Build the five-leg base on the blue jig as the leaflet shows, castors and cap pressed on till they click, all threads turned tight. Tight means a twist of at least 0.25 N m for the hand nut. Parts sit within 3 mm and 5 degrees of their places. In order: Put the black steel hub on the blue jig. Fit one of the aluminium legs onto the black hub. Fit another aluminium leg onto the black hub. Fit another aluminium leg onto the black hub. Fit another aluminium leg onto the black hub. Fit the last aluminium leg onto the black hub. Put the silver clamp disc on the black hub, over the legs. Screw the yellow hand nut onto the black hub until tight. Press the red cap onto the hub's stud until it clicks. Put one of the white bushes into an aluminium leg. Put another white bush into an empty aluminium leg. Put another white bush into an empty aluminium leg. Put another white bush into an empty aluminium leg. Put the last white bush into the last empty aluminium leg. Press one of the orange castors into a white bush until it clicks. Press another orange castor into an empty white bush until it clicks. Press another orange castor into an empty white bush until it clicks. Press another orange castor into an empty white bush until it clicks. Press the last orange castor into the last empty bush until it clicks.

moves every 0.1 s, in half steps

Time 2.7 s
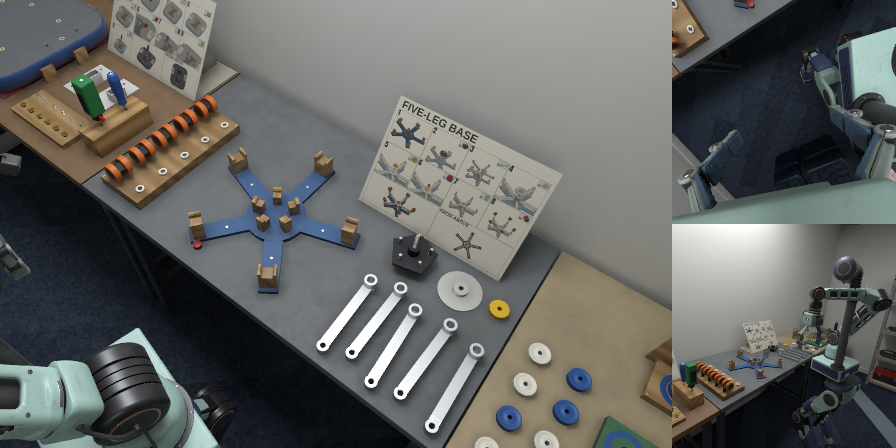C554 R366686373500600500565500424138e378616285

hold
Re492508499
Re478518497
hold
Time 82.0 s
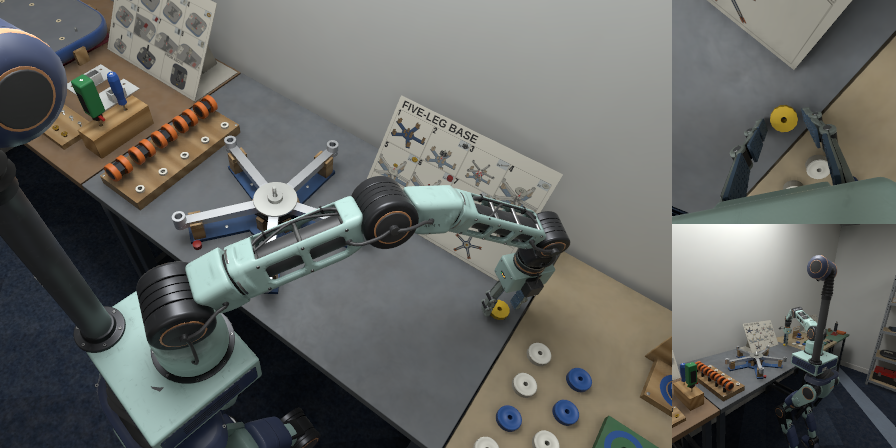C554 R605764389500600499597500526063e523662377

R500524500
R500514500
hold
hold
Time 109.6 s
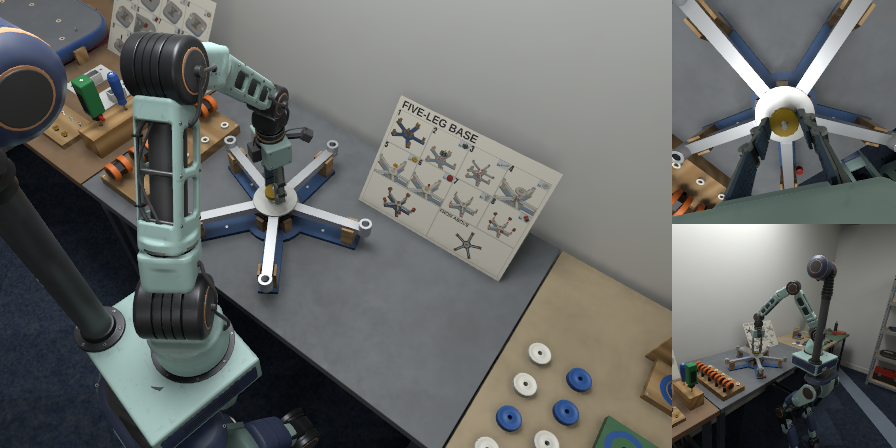C554 R471742455500600500548500412046e445611396

R499502496498610501500
R500502497498612501500
R500502497498610501500
R500502497497608500500
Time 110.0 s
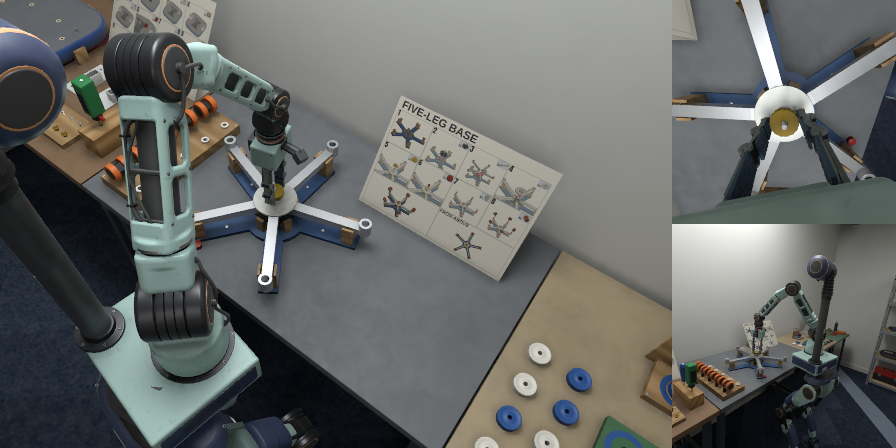C554 R471742454499600501457501410046e439612398

R500502497497608500500
R500502497497610500500
R502502499497610502500
R502502499497608502500e461520517
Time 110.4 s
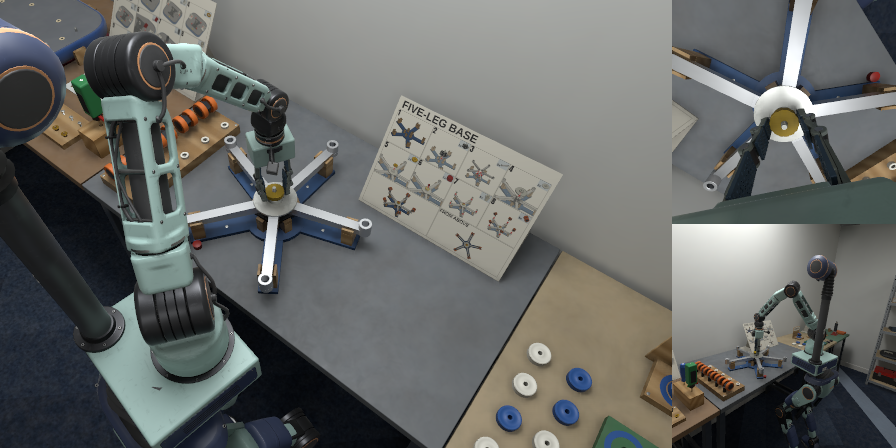C554 R470742454500600501408500461046e431614400

R502502499497608502500
R503502500498600501500
R503502500498584501500
R503502500498552501500
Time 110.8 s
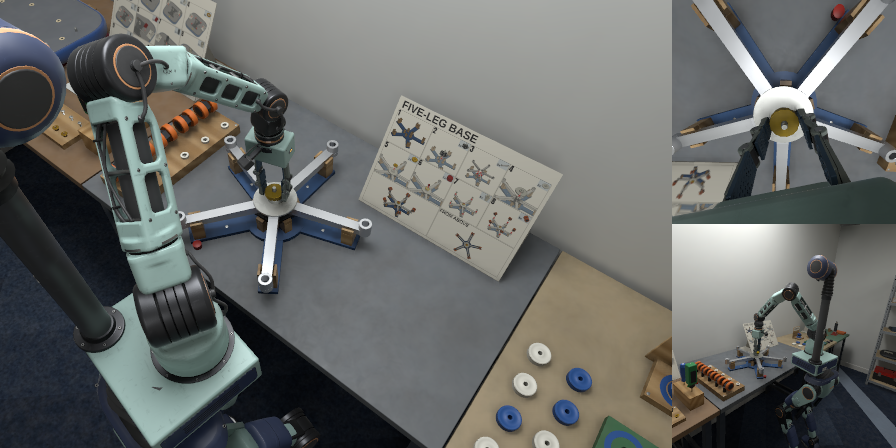C554 R470742454500600500407500538046e423618402

hold
hold
hold
R500500500500500500500
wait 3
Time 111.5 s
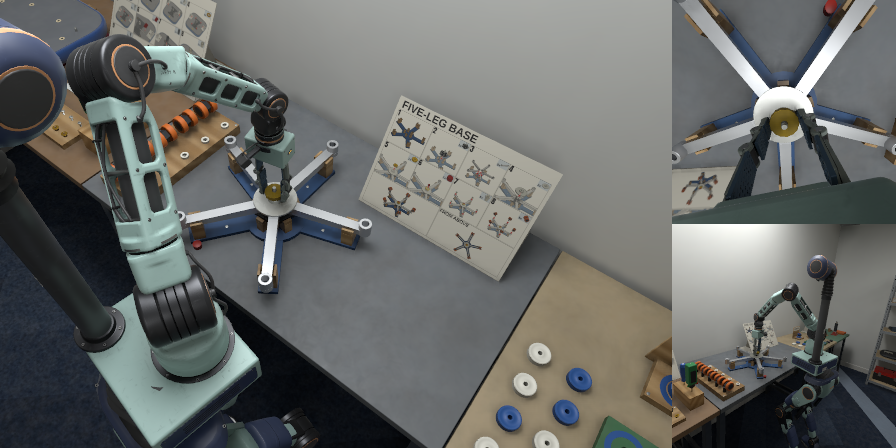C554 R470742454500600500409500541046e422618403

R500500500500498500510
hold
R500500500500500500500
hold
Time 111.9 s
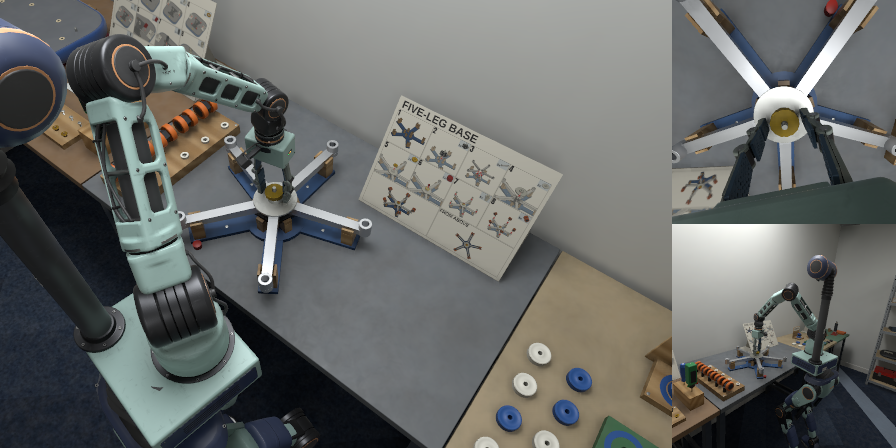C554 R470742454500600500409500541056e422618403

R500500500500482500500
R503500500500440500500
R504500499500406500500
R503500500500394500500
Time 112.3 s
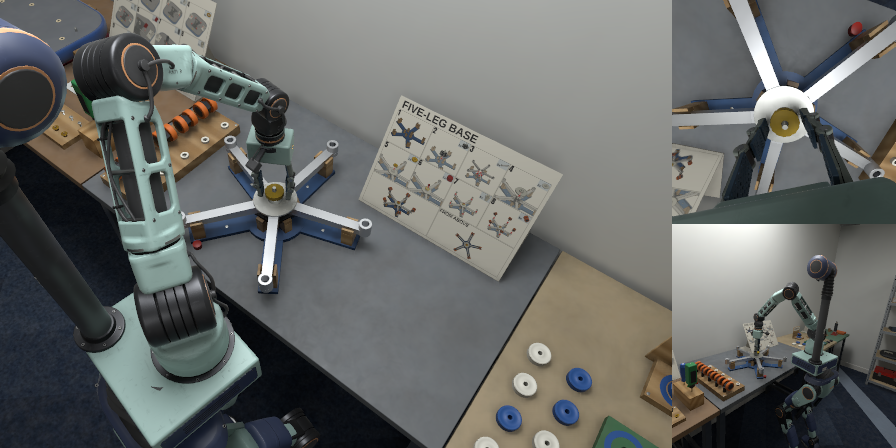C554 R470742454500600500401500512056e427616402

R500500500501392502500
R500500500503394500500
R500498500502392499500
R498498501500392500500
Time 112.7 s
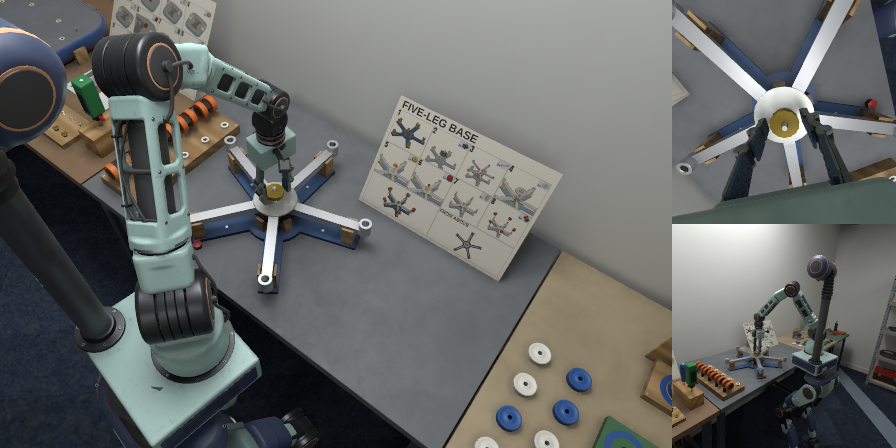C554 R471742454500600500430500428056e435613399

R498500501500392500500
R502500499500392500500
R500500500501394502500
R500500500501394502500
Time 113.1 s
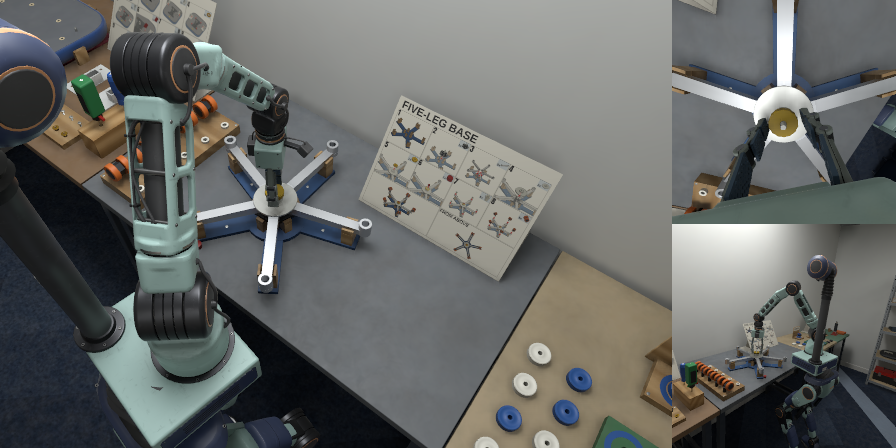C554 R470742454499600500505500400056e442611397

R500500500502392499500
R500500500502392499500
R500500500500394500500e524498495
R500500500500392500500
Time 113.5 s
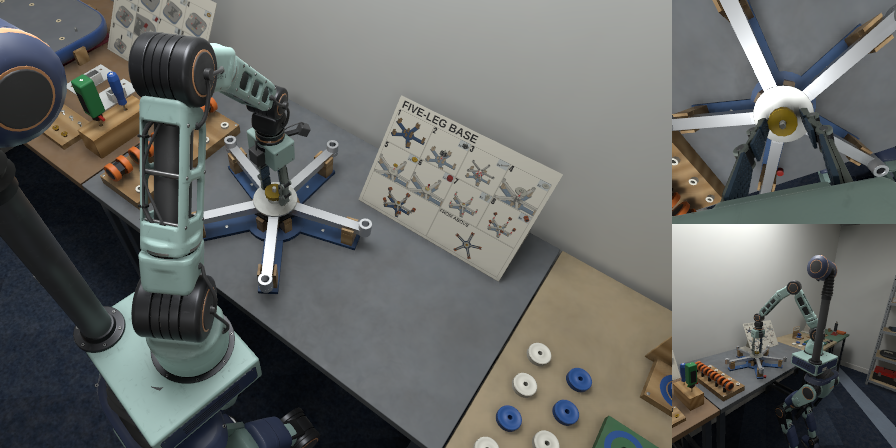C554 R471742454500600500576500435056e448611395

R500500500500394500500
R500500500500392500500
R500500500501392502500
R500500500501394502500
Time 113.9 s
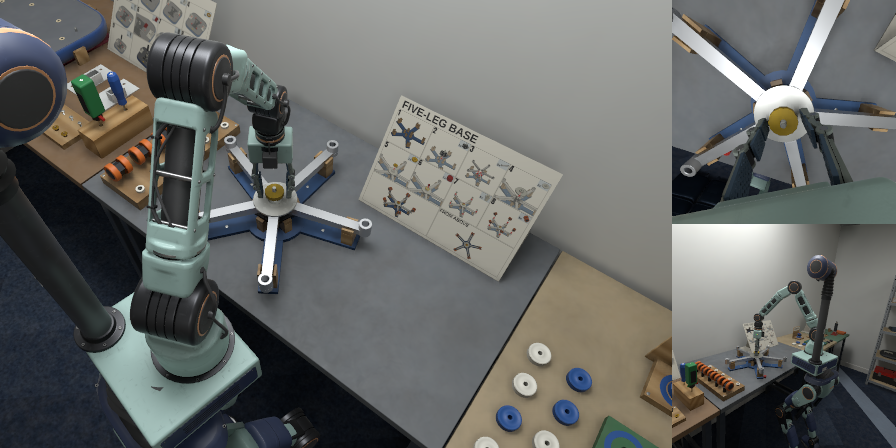C554 R470742454499600500599501511056e455610394

R502500499502392499500
R500500500502392499500
R500500500500394500500
R500500500500392500500
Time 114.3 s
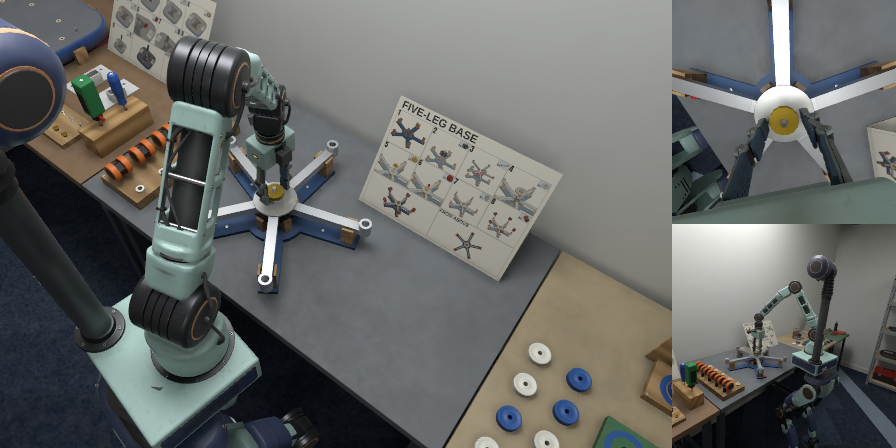C554 R471742454500600500559500581056e461611392

R500500500500394500500e521502494
R500500500502392499500
R500500500503392500500
R500500500500392500500
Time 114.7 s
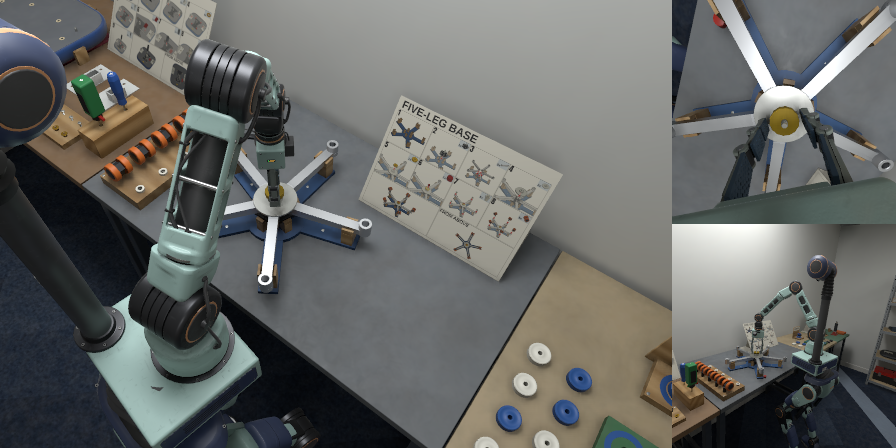C554 R471742454500600500481500598056e467611390

R500500500500394500500
R498500501500394500500
R500500500500394500500
R500500500502394499500
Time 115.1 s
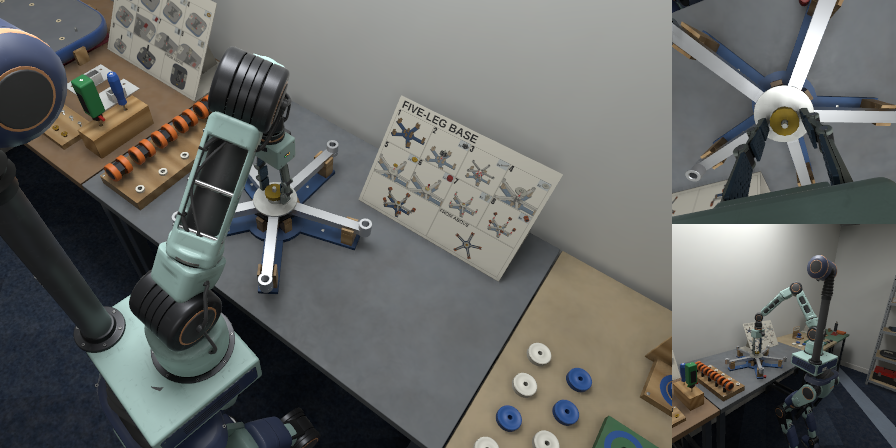C554 R471742454500600500416500554056e474613389

R500500500503410500500
R499500498501450502500
hold
R500500500
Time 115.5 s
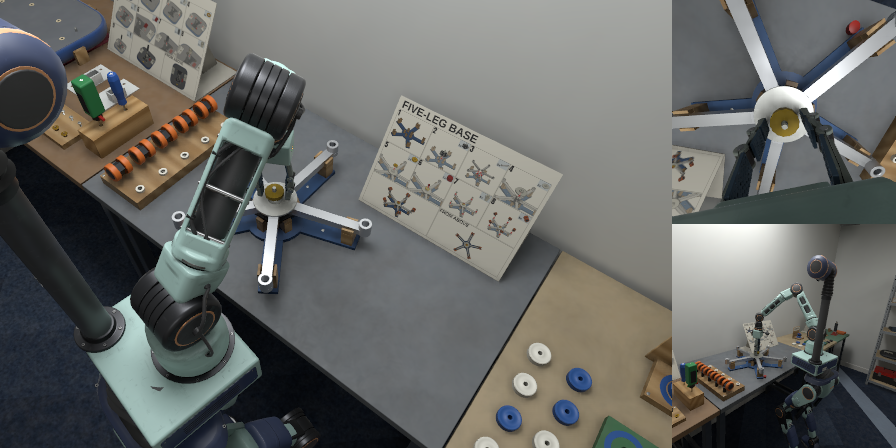C554 R470742454499600500401499514056e478615388

R500500500500502500460
R501500502500500500460
R500500500500500500460
R502500499500500500460
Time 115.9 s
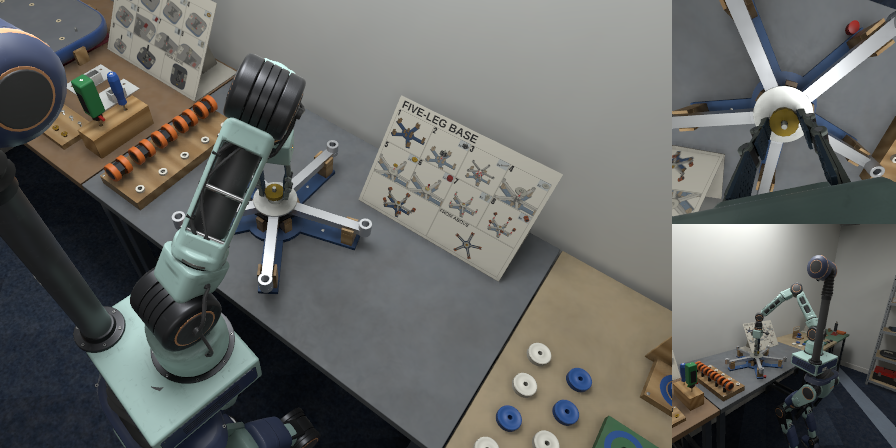C554 R470742454499600500401499514046e478615388

R502500499500500500490
R502500499500500500490
R502500499500500500490
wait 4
R502500499500546500500
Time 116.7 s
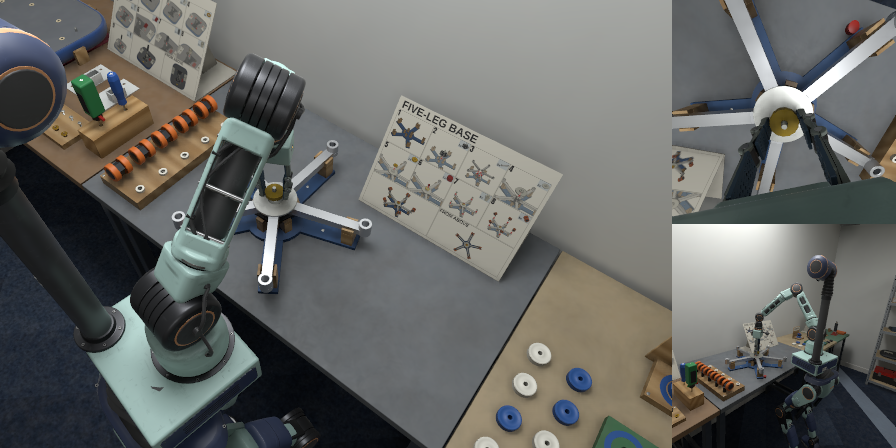C554 R470742454499600500402499519046e478615388

R502500499497592500500
R503500500497608500500
R503500500498612501500
R503500500500612500500e459488509
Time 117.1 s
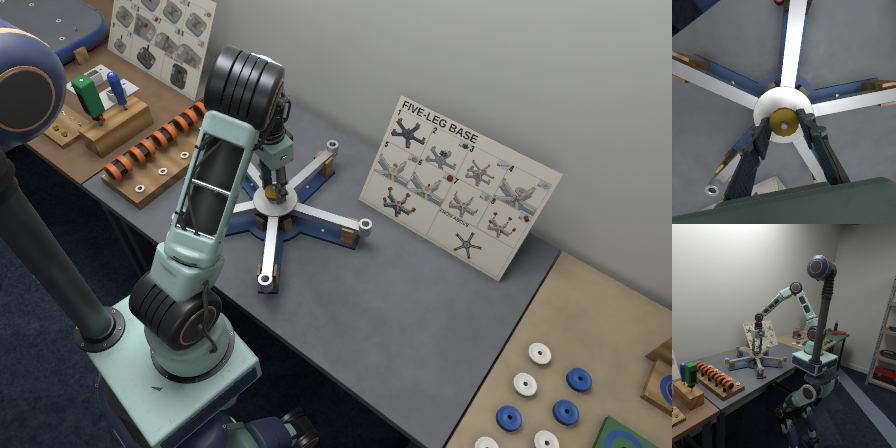C554 R470742454499600500446499584046e472613389

R503500498499612498500
R503500498499610498500
R503500498497610500500
R503500498497610500500
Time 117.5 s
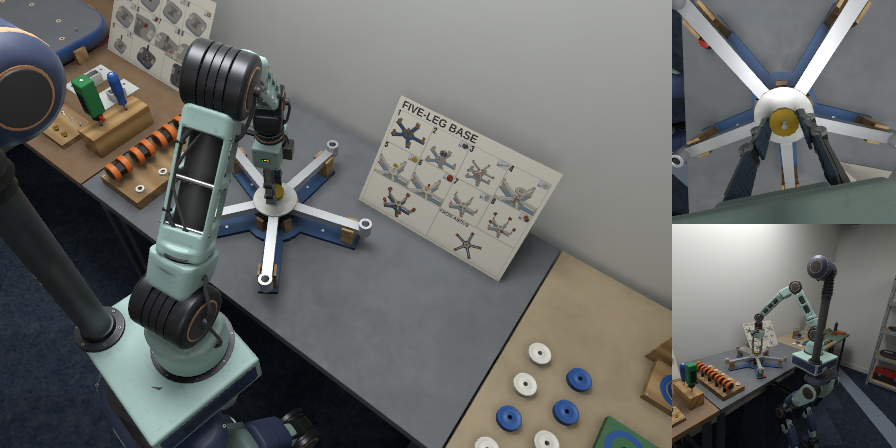C554 R470742455499600501525500597046e464611391

R503500498497610500500
R503500498497612500500
R505502496497610500500
R505502496496610501500
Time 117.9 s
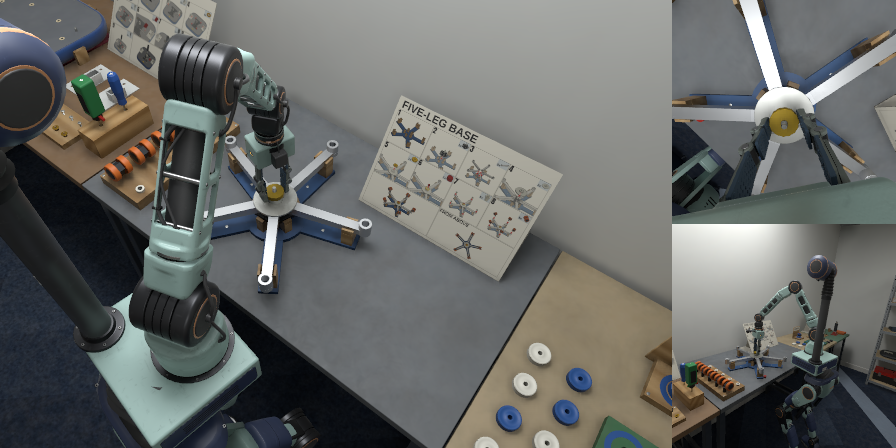C554 R470742455500600501584499555046e458610392

R502502496497610502500
R502500496497608502500
R502500496497610502500
R502500496497610502500
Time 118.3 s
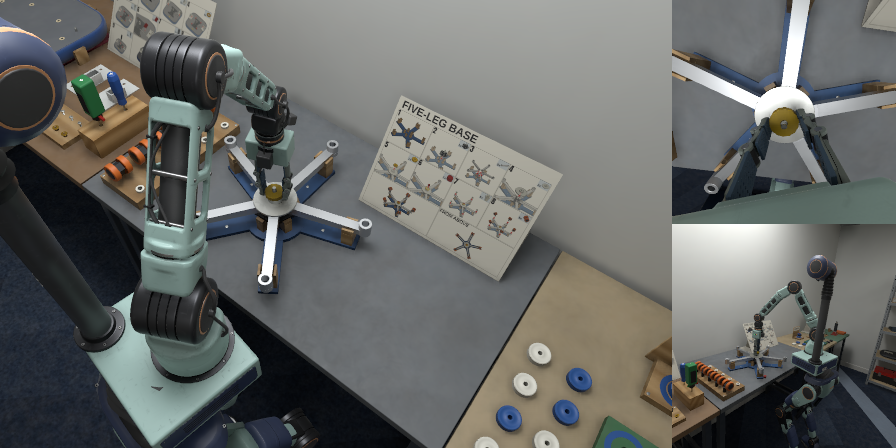C554 R470742455500600501594500465046e452610394

R502500496497610502500
R502500496498608501500e467506510
R502500496498612501500
R502500496498610501500
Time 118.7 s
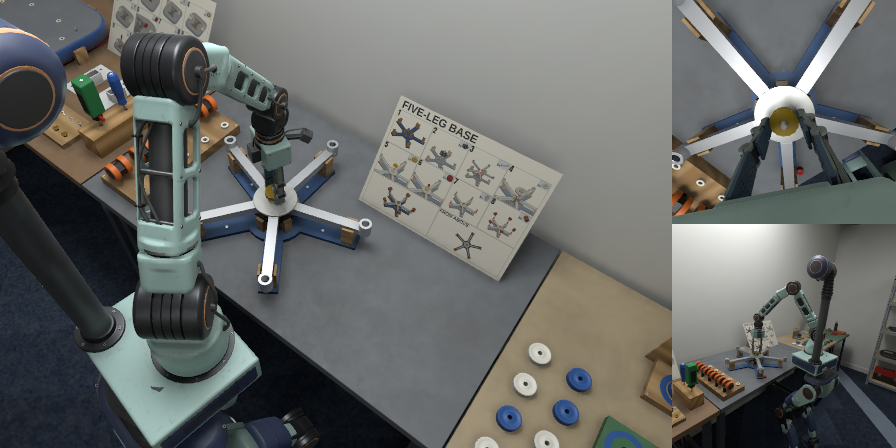C554 R470742455500600500538500407045e445611396

R502502496498604501500
R500500497500586500500
R500500497500566500500
R500500497500556500500
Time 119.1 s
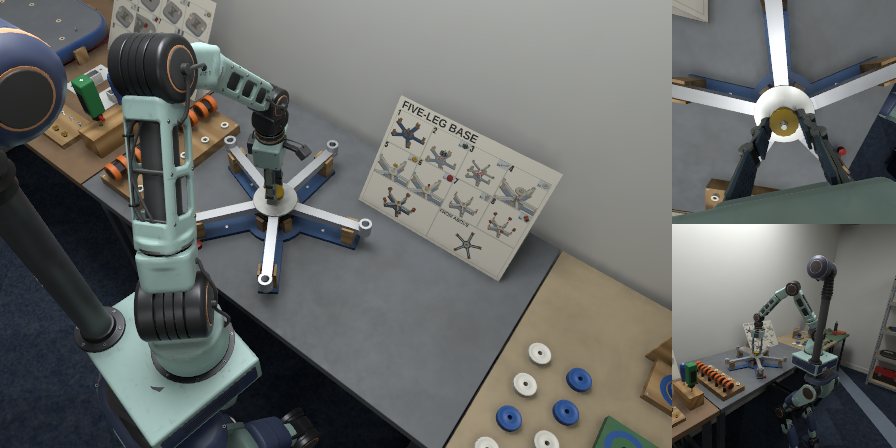C554 R470742454499600500479500402045e440612398

R500500497500554500500
R500500497500552500500
R502500499498552501500
R502502499498552501500
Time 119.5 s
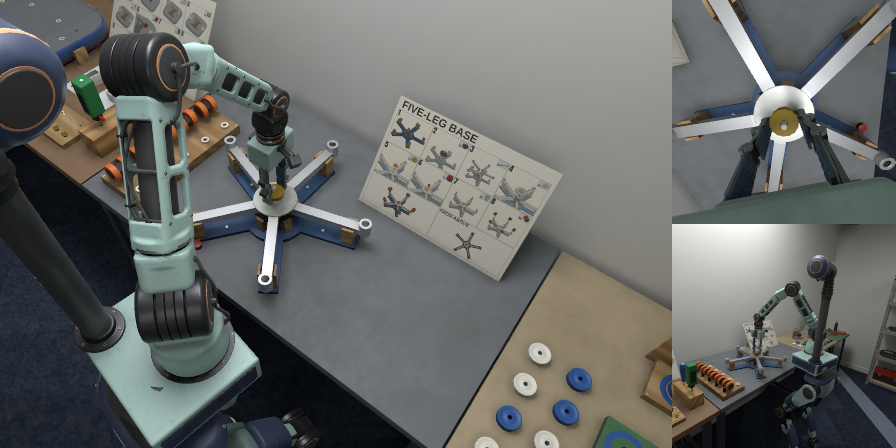C554 R470742454499600501442500418045e437613398

R502502499497552500500
R502502499497552500500e474508509
R502502499497552500500
R502502499497554500500
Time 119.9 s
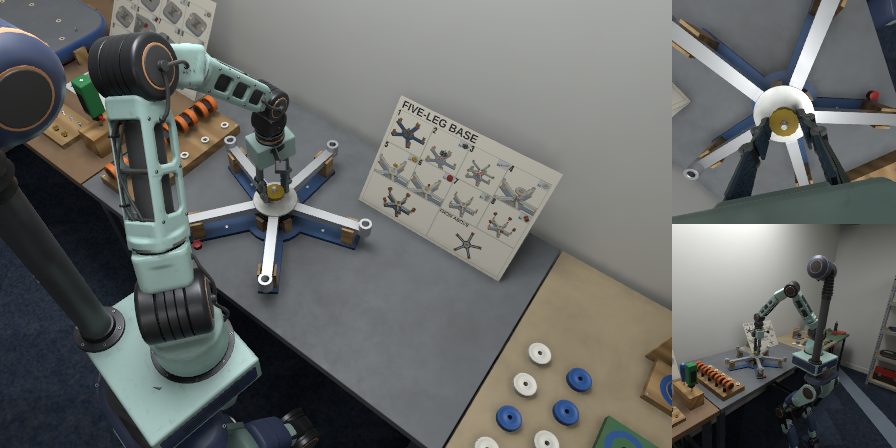C554 R470742454500600501415500447045e433614400

R502502499498552501500
R502502499498552501500
R502502499498552501500
R502502499499540498500
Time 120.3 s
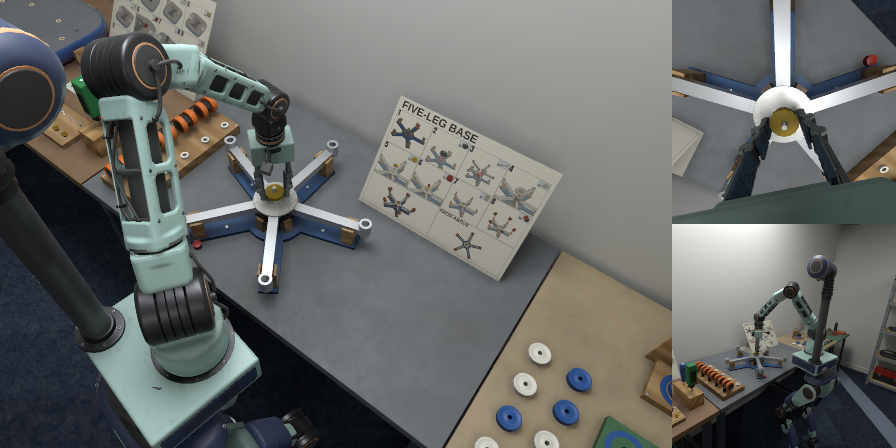C554 R470742454499600501402499481045e429615401

R500500500500494500500
hold
hold
hold
hold
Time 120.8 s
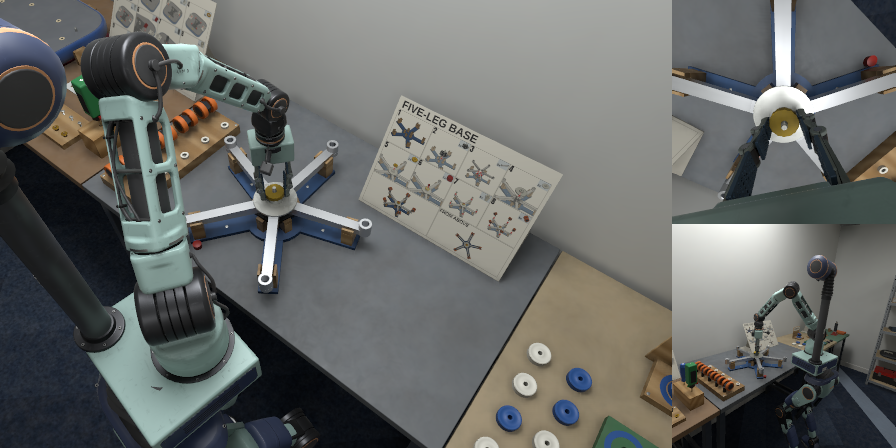C554 R470742454499600501403499477045e429615401

R500500500500496500515
hold
hold
hold
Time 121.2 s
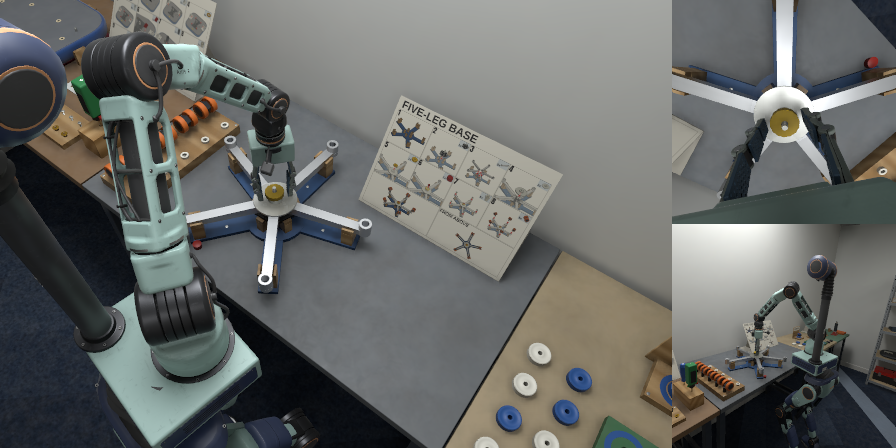C554 R470742454499600500403500476060e430615401

hold
hold
R500480500
R497458500500494500477
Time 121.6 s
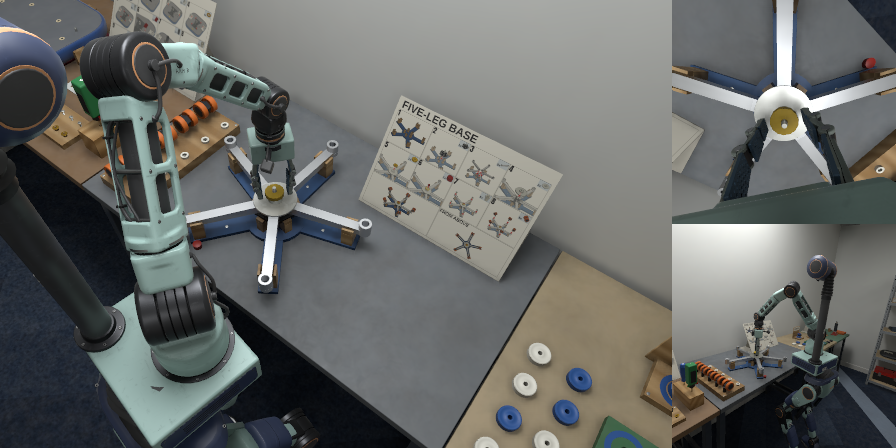C554 R470741454499600500403499475060e429614400

R487446492500476500500
R476446485500454500500
R461458479500432500500
R452474474500414500500
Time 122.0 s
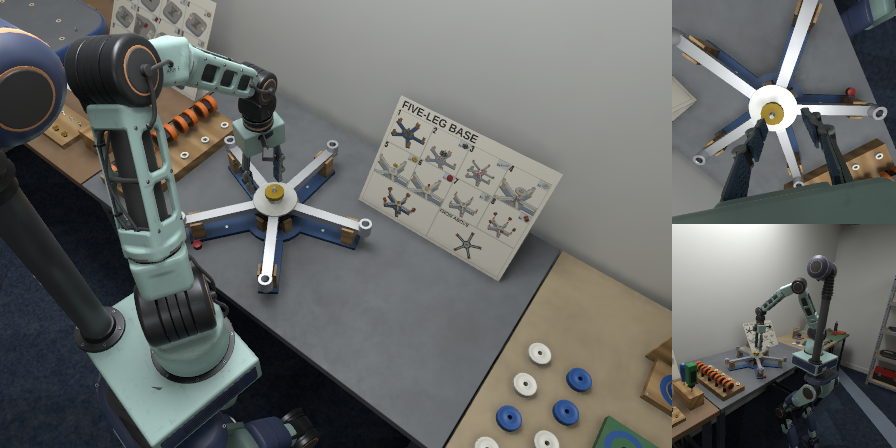C554 R464729451499600501422500438059e431607389

R448490472499408498500
R449498473499406498500
R448506472498404501500
R448514472498406501500
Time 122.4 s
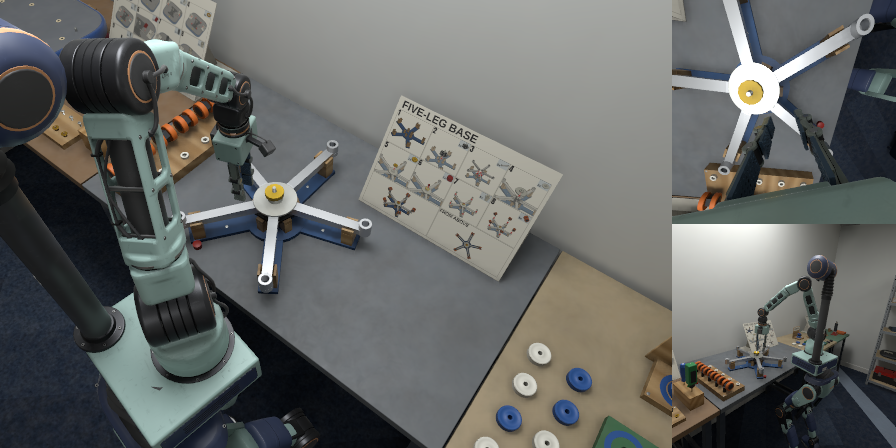C554 R452729445500600500482500402037e433603381

R448520472500406500500
R448520472500406500500
R448518472500404500500
R448518472500406500500
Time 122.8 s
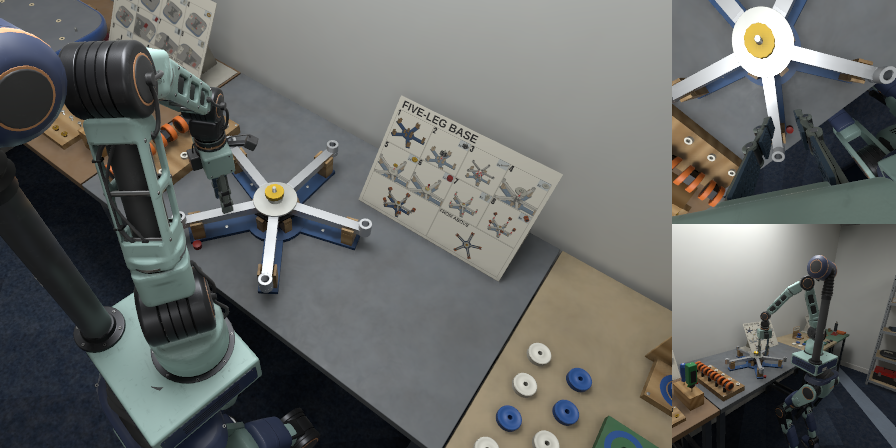C554 R441734439500600500552500415037e434601377

R448518472500406500500
R448518472498406501500
R448520472498406501500e493500498
R449524473501406502500e490502500
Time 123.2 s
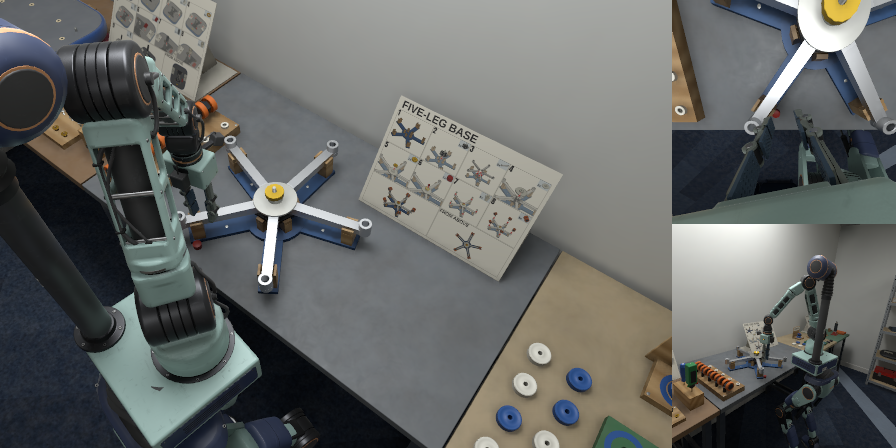C554 R431737434500600500593500462037e433601376

R453530475501416502500
R461540479500430500500
R478560487500458500500
R491574494498482501500
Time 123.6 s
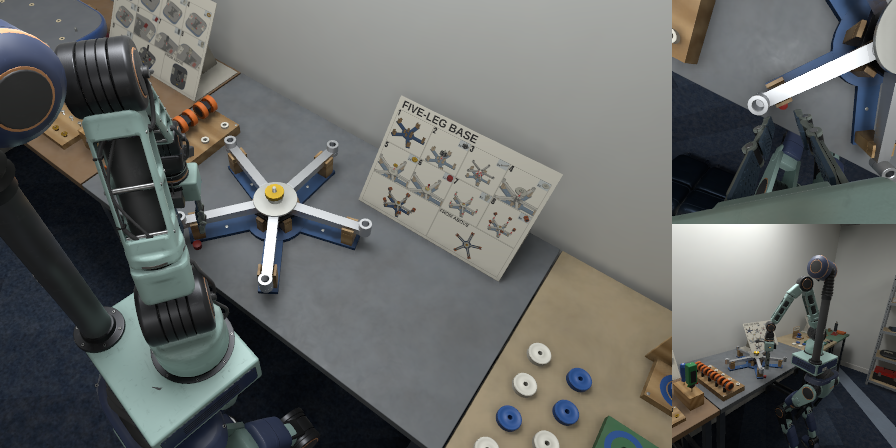C554 R422749429500600500599500514037e430603381

R499564498
R500544500501500502500
R499522498
R500506500
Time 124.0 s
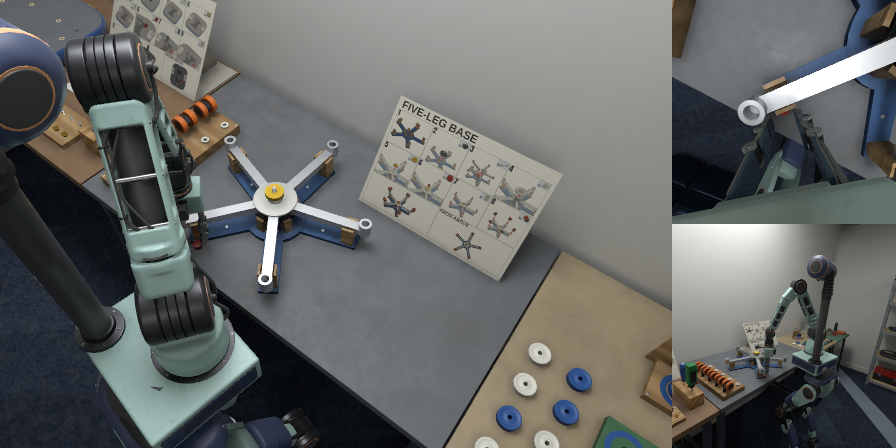C554 R422757429500600500599500515037e428608390

hold
hold
R502512503
R504526505499502498500
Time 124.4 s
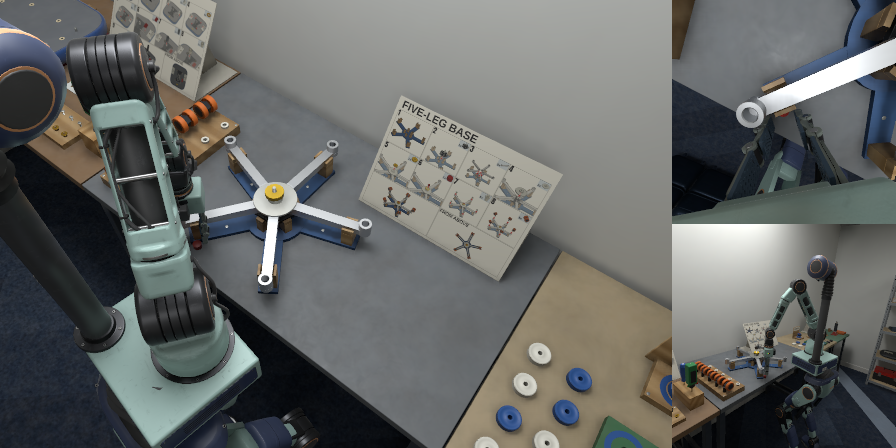C554 R422759430500600500599500514037e428609391

R502532503
R500532503
R498526501
R500522500
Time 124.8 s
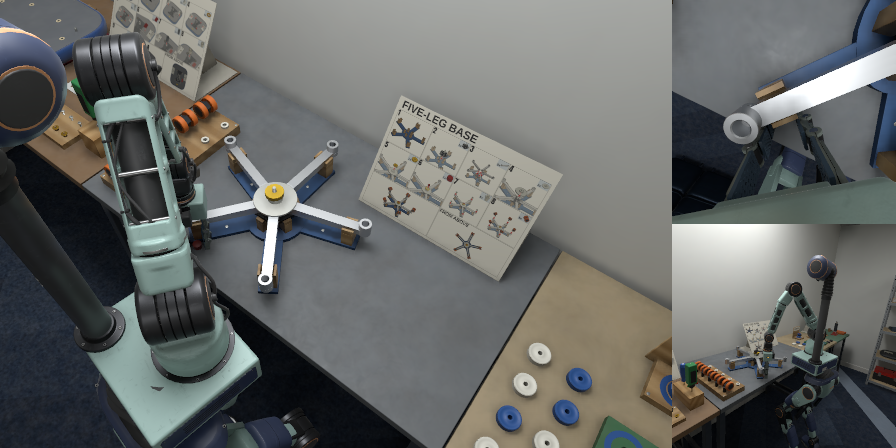C554 R422765430500600499599500514037e427613398

R500512500
hold
hold
R500498500500500500463
hold
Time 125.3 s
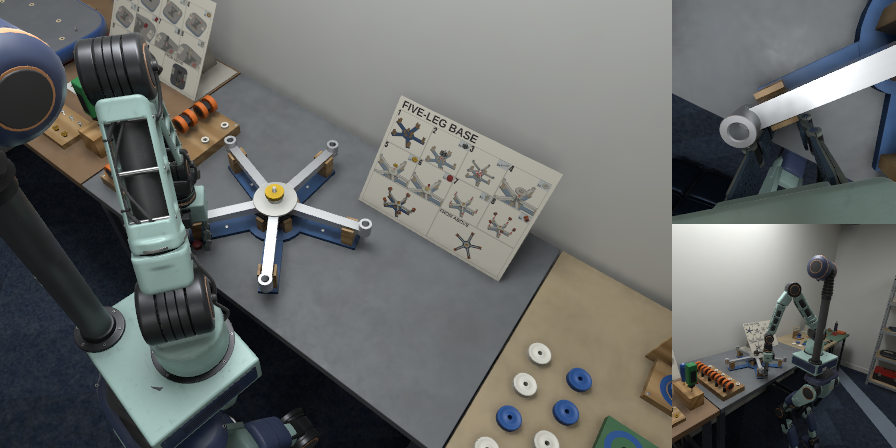C554 R423766430500600500599500514035e427614399

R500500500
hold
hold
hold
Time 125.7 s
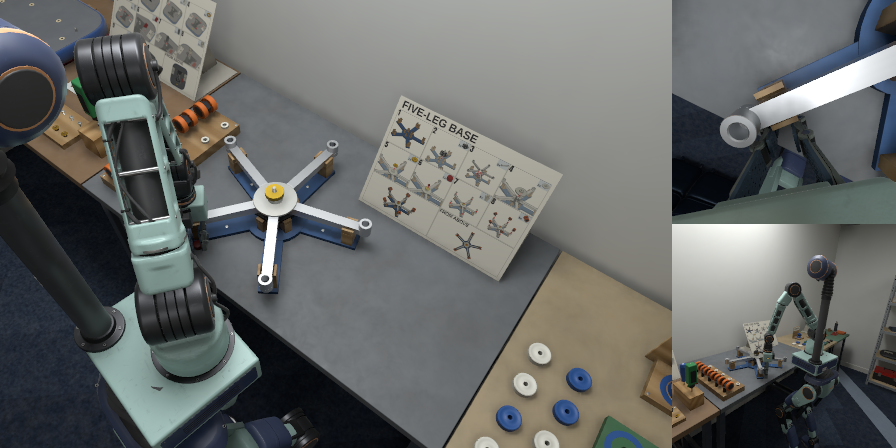C554 R423766430500600500599500514020e427614399

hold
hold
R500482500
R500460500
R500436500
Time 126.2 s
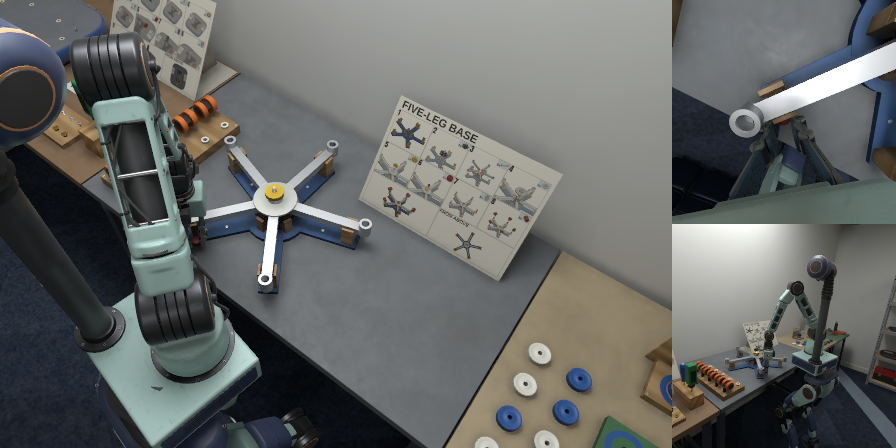C554 R422760430500600500599500514021e427612395

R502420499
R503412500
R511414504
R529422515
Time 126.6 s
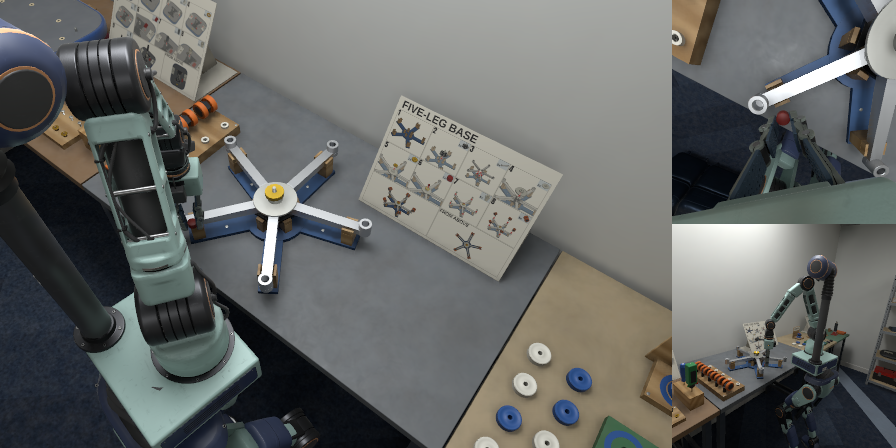C554 R424741431500600500599500514021e432602379

R553432527500500500500
R580446539
R598460549
R604468554
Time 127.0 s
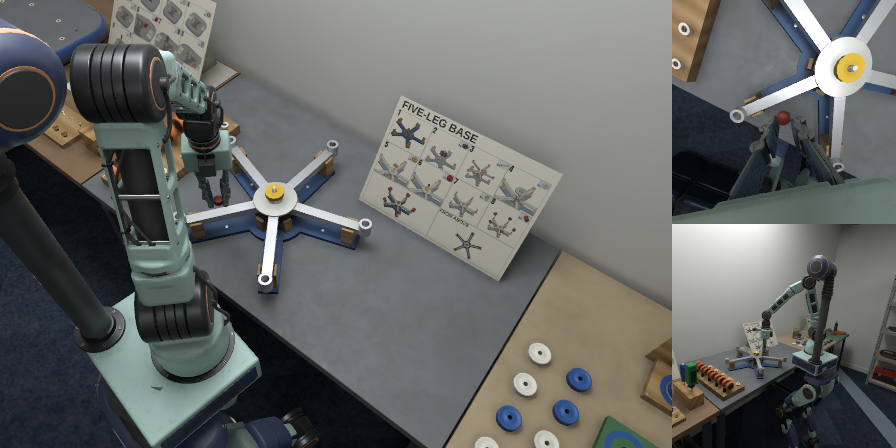C554 R439731438500600500599500514020e438600374

R604470554
R606470553
R602478551e518514534
R584504541e515518543
